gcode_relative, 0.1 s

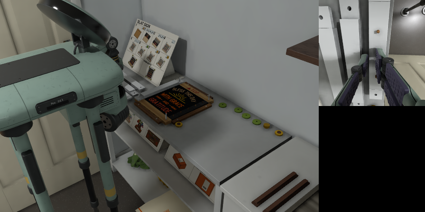R 448 375 43, 7 0 -100, -100 0 -7, 15. Base. Camera -187 -972 848, 46 70 -55, 81 -58 -5

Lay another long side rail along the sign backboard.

G91 G1 X12.1 Y11.4 Z2.3 A0.0 B1.0 C0.0 S38.4
